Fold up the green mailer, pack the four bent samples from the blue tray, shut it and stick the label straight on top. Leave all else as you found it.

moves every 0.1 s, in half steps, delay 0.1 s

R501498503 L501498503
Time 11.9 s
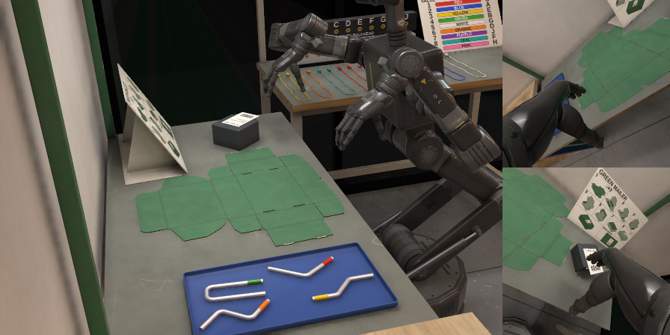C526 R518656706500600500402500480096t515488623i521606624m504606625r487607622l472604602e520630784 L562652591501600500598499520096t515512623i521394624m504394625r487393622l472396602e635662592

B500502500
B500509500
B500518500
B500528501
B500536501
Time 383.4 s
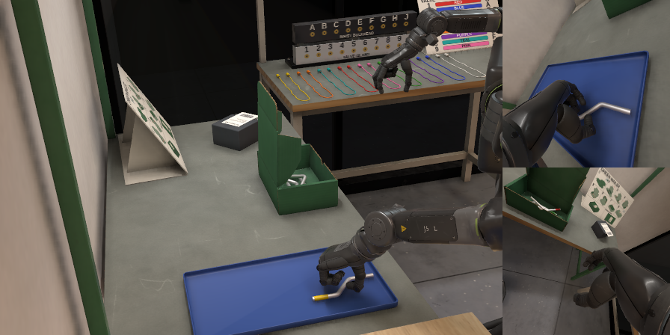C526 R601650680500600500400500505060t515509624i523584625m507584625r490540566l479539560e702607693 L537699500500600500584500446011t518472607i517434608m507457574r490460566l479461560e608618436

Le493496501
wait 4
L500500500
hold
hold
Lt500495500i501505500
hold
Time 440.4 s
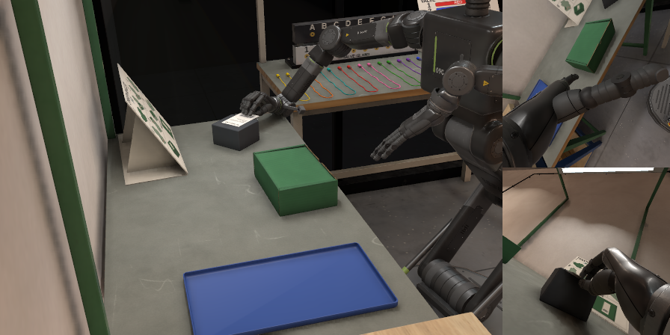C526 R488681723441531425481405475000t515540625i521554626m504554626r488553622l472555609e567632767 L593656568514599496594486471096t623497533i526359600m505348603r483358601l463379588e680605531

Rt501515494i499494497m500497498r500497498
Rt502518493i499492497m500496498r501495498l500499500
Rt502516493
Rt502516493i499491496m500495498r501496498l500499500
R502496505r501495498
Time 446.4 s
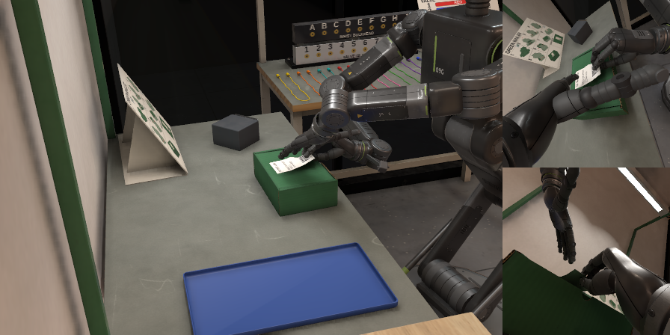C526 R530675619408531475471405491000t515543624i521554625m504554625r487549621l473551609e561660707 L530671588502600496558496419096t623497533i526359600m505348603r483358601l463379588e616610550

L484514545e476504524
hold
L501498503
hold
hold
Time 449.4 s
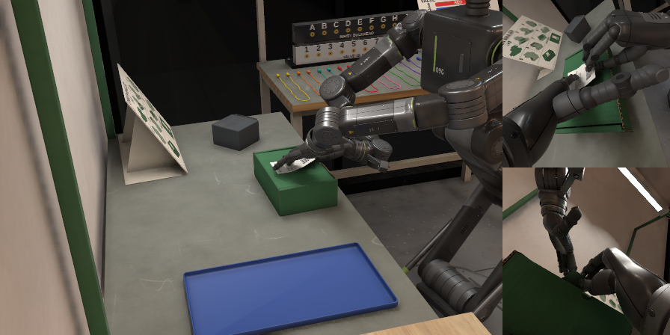C526 R530675619408531475470405492000t516540625i521554625m504555625r488550621l473552609e561661707 L527683595500600499559499419096t622497533i526360601m504348603r483357600l463379588e611618555

R501494503t499493499i500506500m500506500r500508500l500506500 Li500501501m500504505
Rt499492499r500508501l500506500 Li501500500
R500494500t499493499r500508501l500507500
Rt499496500m500501501l500506500 Li500499499m500505505
R501494503 Lm499503503
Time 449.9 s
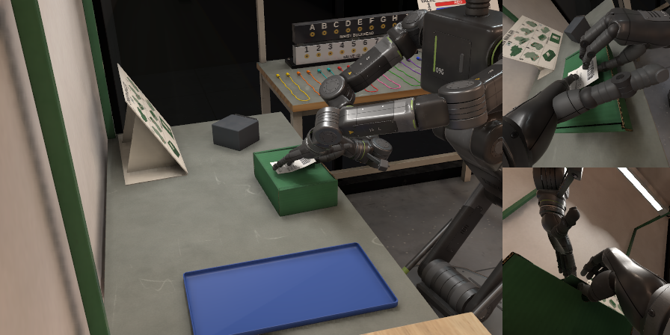C526 R530674619408531475470405492015t515531624i521560625m504561625r488560621l473561609e561660707 L527683595500600499559499419096t622497533i527360601m505347603r482356599l463379588e611618555

Li499499499m499501501r500498498
Rt499501500 Lm499501500
Rt499502500 Lm498500500r500499499
Li500501501m498502501r500501501
Rt499502500 Li500502502m498504504
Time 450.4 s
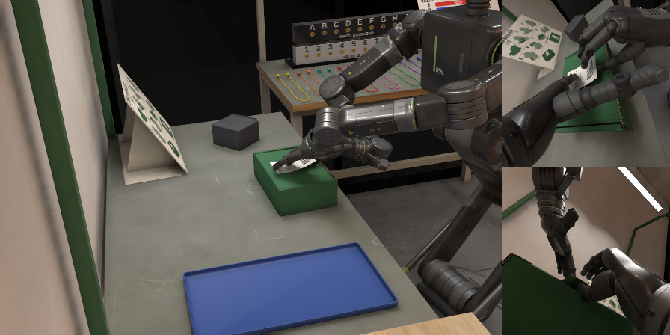C526 R530674619408531475470405492015t515530624i521561625m504561626r488561621l473564609e561660707 L527683595501600498559498419096t622497533i526359599m504346601r482354597l463379588e611618555

R504498502t499502500 Li501503503m498506506r500501501
R511498505t499502500 Li501503503m499507508r501502502
R521498507500498500500t499502500e507512508 Li501503503m499505507r501503503
R531498510e510520511 Lm499504505
R535496510t499503499e515522511 Lm498505506r500501501
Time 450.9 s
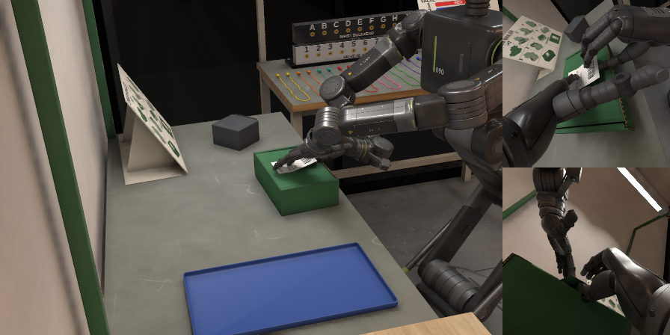C526 R532674620408531474470405492015t514531625i521561625m504561626r488561621l473564609e562661707 L527683595500600499558499419096t622497533i527361602m506347603r483358600l463379588e611618555

R537492510t500503499e519526511 Li499499500m496504504
R542486510t500504499e525530513 Li498497498m493502502
R550476512e529536518 Li497496496m491497496
R555466514t501503499e533538519 Li499499499m491497495
R538472513e526528514 Li501497497m494497494
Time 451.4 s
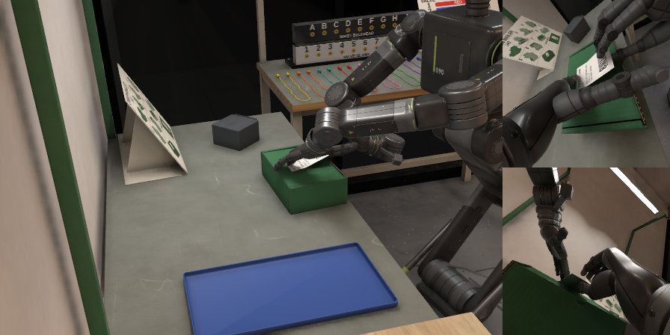C526 R542671622409531474470405492012t514534624i521561625m504561626r488561621l473564609e566668711 L527683595501600499558498419096t622497533i525358600m501345600r483358600l463379588e611618555

R516486507t501500499 Li502499498m501496494r499502502
Rt500499500 Li501499499m507496494r499503502
Rt500498500 Lm511496494
R502498501 Li501496495m506499498r499504504
Rt500498501 Li501496495m500499500r499505505
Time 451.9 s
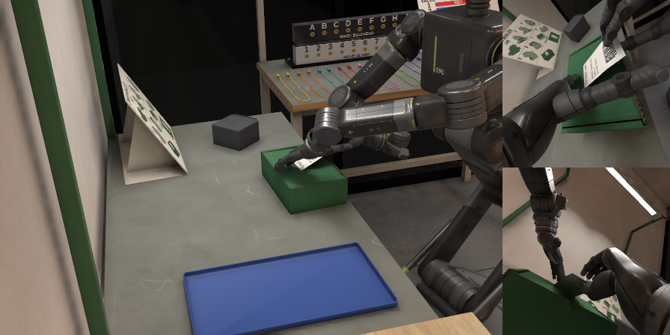C526 R545668623409531474470405492012t515534624i521561625m504561626r488561621l473564609e570671713 L527684595501600498558498419096t622497533i526357598m507343597r483357599l463379588e611618555

Li500499499m497500500r499505506
R504498502 Li500502502m498501502
Lm499505506
Li499503503m500503504
Li499502503m499498497
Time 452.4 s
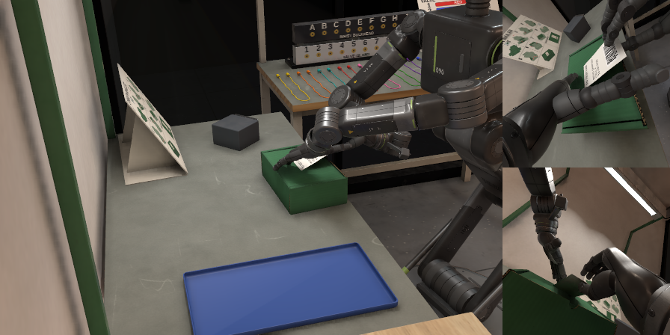C526 R545668624409531474470405492014t515532625i521561625m504561626r488561621l473564609e570671713 L527683595501600498558498419096t622497533i527357598m505346601r483359601l463379588e611618555

Lm499496494
Li500501501m499496494r499502502
L503494499m499496494r498500500
R502498501t501501500 L503474499r498499498e497478501
L515456487m500498497r498497496e510466487
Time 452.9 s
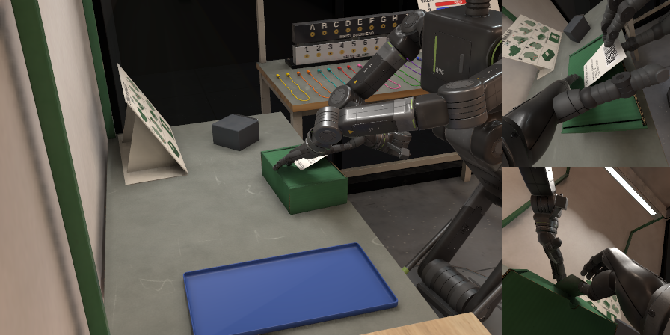C526 R545668623409531474470405492014t515532625i521561625m504561626r488561621l473564609e570671713 L527683595501600498558498419096t622497533i526359600m504344598r482358601l463379588e611618555

L541448459m501499499r500499498e540464461
L567452431m501500500r502501501e567470440
L578454417501498498500m500500501e582476436
L564462432m500502502e566482453
L535476461m500502503
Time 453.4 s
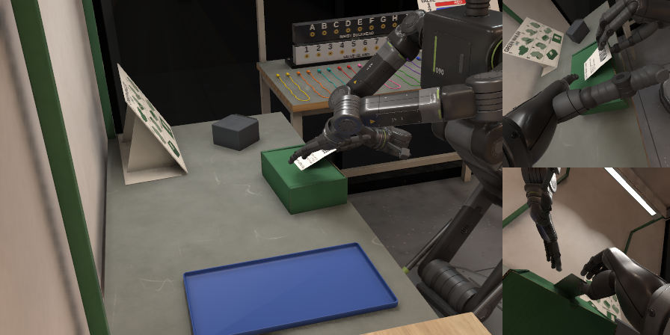C526 R545668623409531474470405492013t516533625i521561625m504561626r488561621l473564609e570671713 L539672582502600497559497420096t622497532i526359600m504344599r483358600l463379588e622610545

Rt500499500 Lm500499499
hold
Lm500499498
Rt499500499
Rt499505500i500496500m500494500r500495500l500496500 Lm500502502
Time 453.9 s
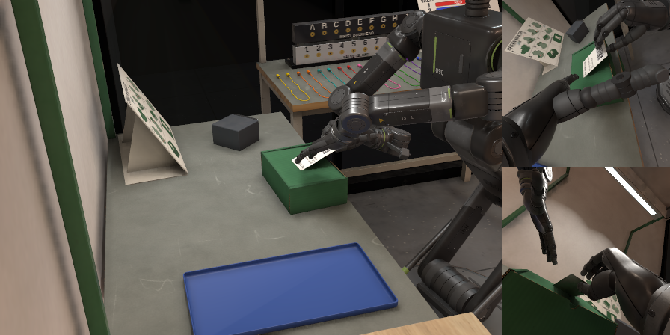C526 R545668623409531474470405492014t515532624i521561625m504561626r488561621l473564609e570672713 L542670579502600498559497419096t622497532i526359600m504345600r483358600l463379588e627609542

Rt500505500 Lm500503503
Ri500496500m500494499r500495500l500495500
Rt500505500i500495500m500494499r500495500l500495500
Rt500504500r500495500l500495500
Rt500504500i500495500l500495500
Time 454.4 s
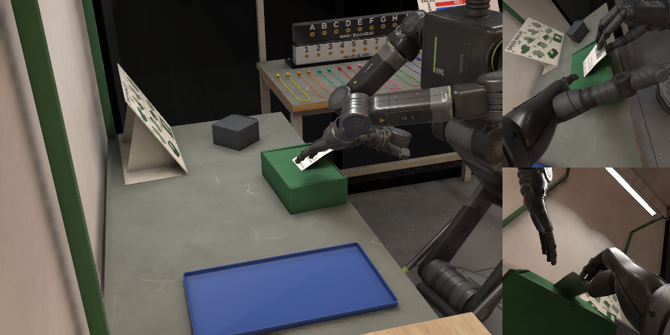C526 R545668623409531474470405492000t515539624i521555625m504552625r488554622l472557609e570672713 L542670579502600498559497419096t622497532i526359600m504348603r483358600l463379588e627609542

Rt500502499i500499499m501500500r500495500l500494500 L503498503
Rt501507497i500497498m501499499
Rt501510496i500496498m501498499
hold
Rm500497498
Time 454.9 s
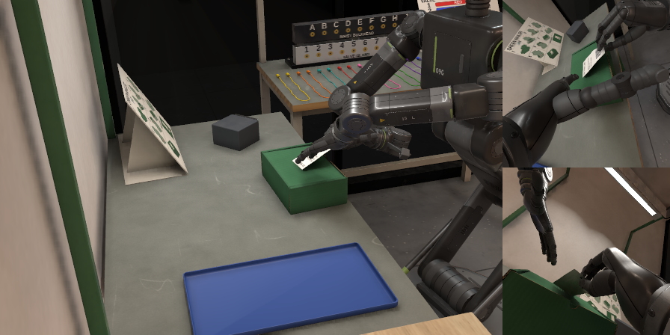C526 R545668623409531474470405492000t515541624i521553625m504552625r488548622l472550609e570672713 L542670579502600498559497419096t622497532i526359600m504348603r483358600l463379588e627609542

hold
hold
Rm500497499
R498498504
hold
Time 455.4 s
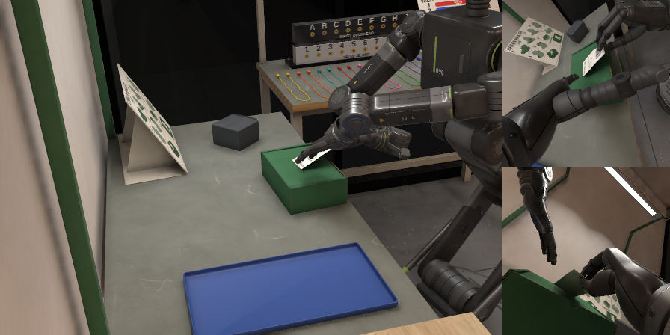C526 R545668623409531474470405492000t515541624i521553625m504552625r488548622l472550609e570672713 L542670579502600498559497419096t622497532i526359600m504348603r483358600l463379588e627609542

hold
hold
R499486502
R496474500
R494466499
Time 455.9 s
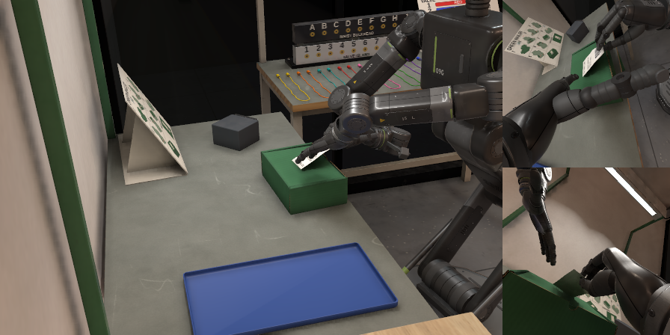C526 R545667623409531474470405492000t515541624i521553625m504552625r488548622l472550609e569671713 L542670579502600498559497419096t622498532i526359600m504348603r483358600l463379588e627609542

R491466500
R479464497
R465468495
R453480492e480476500
R451500491e485480500
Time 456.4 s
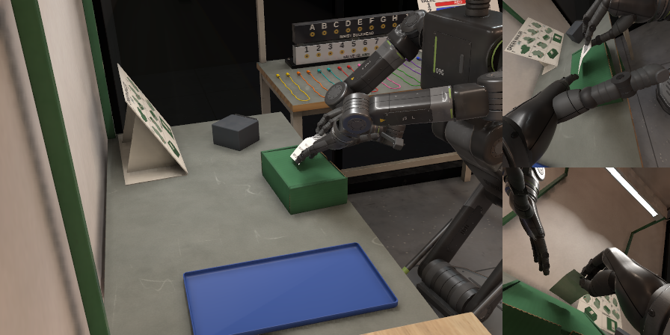C526 R539659622409531474470405492000t515541624i521553625m504552625r488548622l472550609e567668712 L542670579502600498559497419096t622498532i526359600m504348603r483358600l463379588e627609542

R466504493
hold
hold
hold
hold
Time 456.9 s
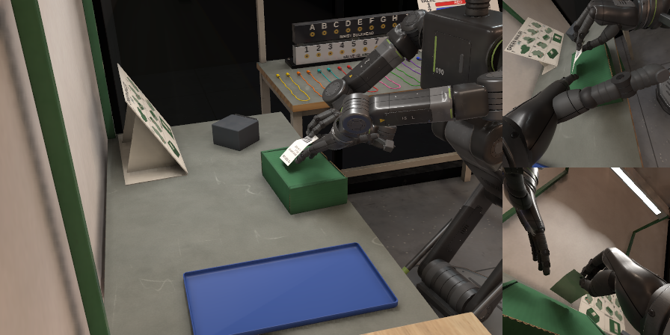C526 R534660621409531474470405492000t515541624i521553625m504552625r488548622l472550609e565666712 L542670579502600498559497419096t622498532i526359600m504348603r483358600l463379588e627609542

R500514500500498500500
R501530498500496500500
R503538499
R506532501
R509526504
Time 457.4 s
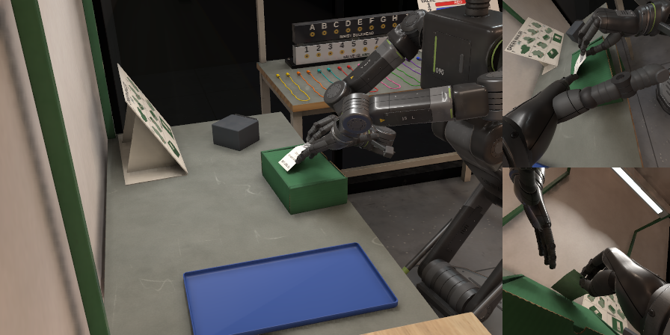C526 R534666620409531472470405491000t515541624i521553625m504552625r488548622l472550609e566667713 L542670579502600498559497419096t622498532i526359600m504348603r483358600l463379588e627609542

R511522505
R511524505
R513522506 L499498506
R513520506t501507498m500496498e505506498 L491502524
R511518505 L483504547499498502500
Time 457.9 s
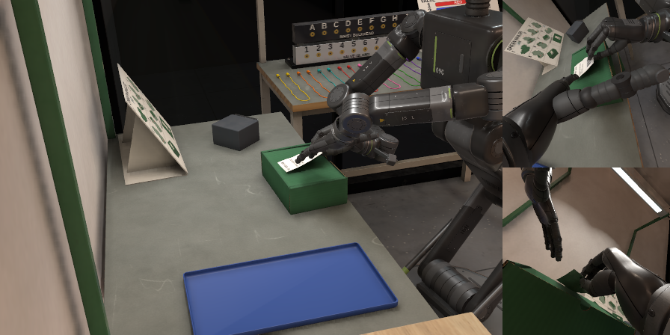C526 R536672621409531472470405491000t515541624i521553625m504552625r488548622l472550609e569670713 L542670579502600498559497420096t622498532i526359600m504348603r483358600l463379588e627609542

R507512503 L477508564
R503504503 L476508566
L476508566
L479506561
L486504540
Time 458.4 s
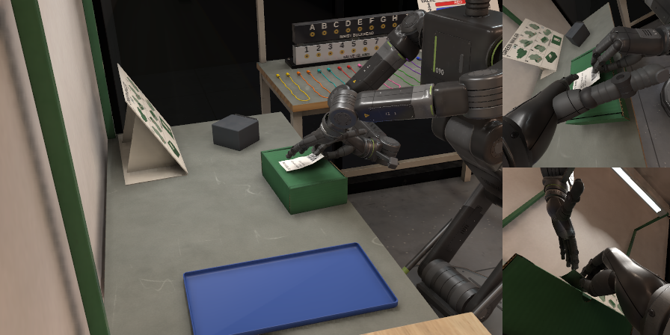C526 R537674621409531472470405491000t515541624i521553625m504551625r488548622l472550609e569671713 L536673594502600497560497420096t622498532i526359600m504348603r483358600l463379588e619609548

L494500517e486494511
hold
hold
hold
L504520502
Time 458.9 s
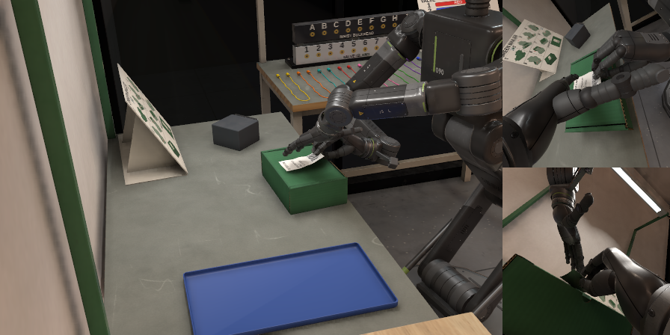C526 R537674621409531472470405491000t515541624i521553625m504551625r488548622l472550609e569671713 L535673597502600497560497420096t622498532i526359600m504348603r483358600l463379588e616608550

L505542502
L506548501498502499500
L504536502
L501528503
L501524503
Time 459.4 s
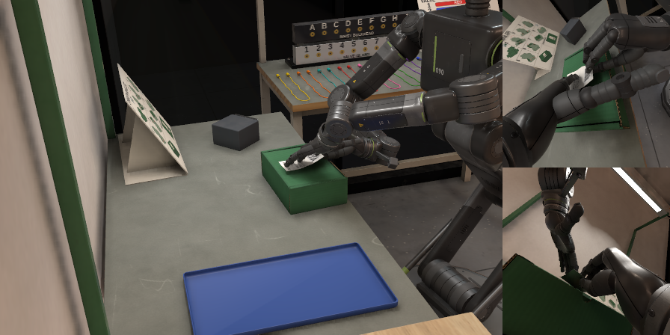C526 R537674621409531472470405491000t515541624i521553625m504551625r488548622l472550609e569671713 L535682597502600497559496420096t622498532i526359600m504348603r483358600l463379588e616613550

L504518502i500501501m500501501
Li500503503m500502503r499501501
L504510502i500505505m499504505r499502502
Li500507507r499503504
Li500508508m499506507r499504505
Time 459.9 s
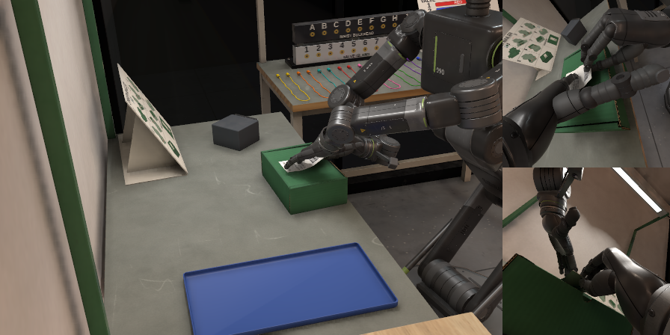C526 R537674621409531472470405491000t515540624i521552625m504552625r488548622l472550609e569671713 L535684597500600499559499419096t622498532i526358599m505346602r483358601l463379588e616615550

R501496503t501504498i500498499m500498499 Lm499506507
Rt499500500i500501500m500499500 Li500507507m498506507r500502502
R501494503t500499500m500501500r500501500l500501500 Li500506506r500499499
R501494503t500499500i500502500m500502500r500502500l500502500 Li500504504m498501501r500496495
R501492503t500499500i500503500m500503500r500503500l500503500 Li500503502m499496495
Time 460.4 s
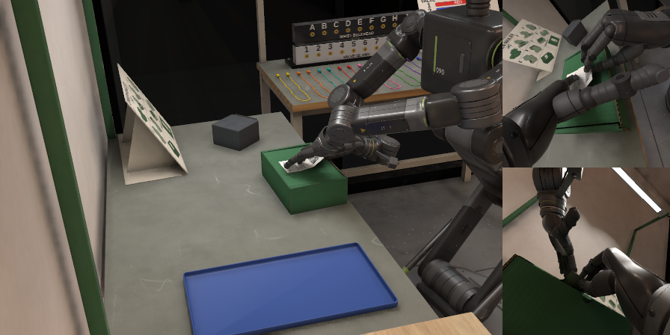C526 R537674621409531472470405491000t516537625i521553625m504552625r488549622l472551609e569671713 L535683598499600499559500419096t622498532i526361602m504348604r483359603l463379588e617616550

Rt500499499i500504500m500504500r500504500l500504500 Li500501501m499496495r500497496
R501494503t499496499i500506500m500507500r500510500l500509500 Li500501501m499496494r500501500
R501494503t499497499i500505501r500510500 Lm500496494r500502502
R503492503t499498499l500507500 Li499503503m501497495r500503504
Rl500504500 Lm501504504r501504505
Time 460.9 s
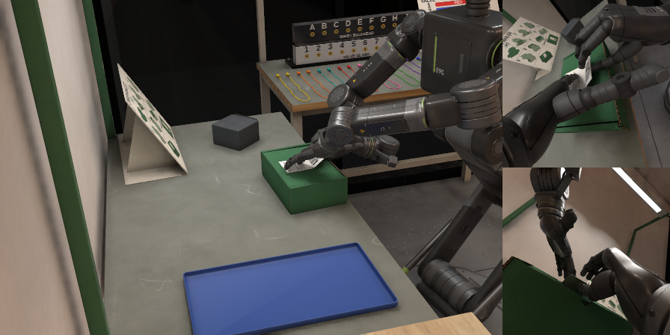C526 R537673621409531472470405491015t515530625i521560625m504560625r488560622l472560609e569670713 L535684597500600499559499419096t622498532i526358599m503341595r483356598l463379588e616616550

R501494503t499502499 Li499504504m501506508r501505506
Li498505505m500506507r501507507
Rt499504499 Li498505505m500505506r501508508
R503498503t499504499 Lm500507508r501506505
Rt498505499 Lm500505506r501504503
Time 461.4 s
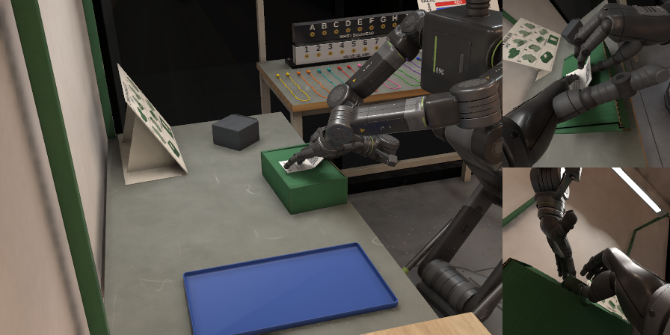C526 R537672621409531472470405491016t516529624i521560626m504561625r488561622l472563609e569670713 L535684598500600499559499419096t622498532i526361601m504346601r483359602l463379588e616615550

Li499502502m500505506r501501501
R507498503500502500500t498505500 Li499501500m500505506r501500500
R511498505 Li499499499m501506507r501500499
R513498506 Li499499499m501508508r501500499
R515496507t498505499 Li499500500m501507507r501500499
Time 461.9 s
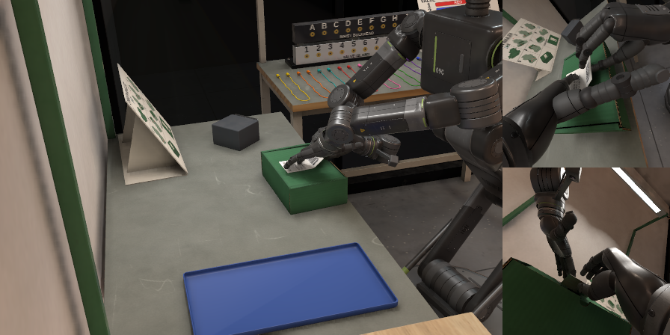C526 R537672621409531473470405491015t515531625i521560626m504561625r488561622l472563609e569671713 L535684597500600499559499419096t622498532i526360600m505346602r484359600l463379588e616616550

R515496505t499505498 Li500500501m500506506r499499500
R515496505 Li501501502m497507507r498503504
R515496505 Lm495508507r498503504
R517496506t500506498 Li501502502m492509509r499502502
R518496504 Li502497497m490509509
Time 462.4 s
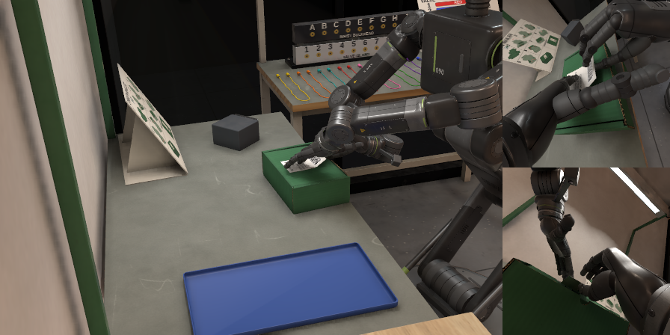C526 R540673622409531473470405491016t514530625i521560626m504561625r488561622l472563609e570671713 L535684598500600499559499419096t622498532i526360601m507348602r483359602l463379588e617616550

R518494504t501507498 Li501496495m489508508r499500500
R514494502 Li500496495r499499499
R500498500 L502498501500500500500i499501500r500499499
R498498499 Li499503503m494509509r500499499
Rt501500500 Lm500508508
